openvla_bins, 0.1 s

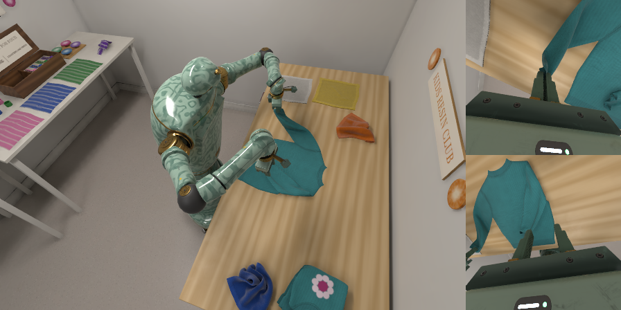R 149 52 1016, 25 45 86, -39 86 -34, 42. L 245 -246 1367, 21 46 86, -13 89 -44, 3. Base. Camera 1894, -8 -60 -80

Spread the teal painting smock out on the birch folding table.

128 129 127 128 128 128 99 124 133 123 131 134 133 0 128 128 128
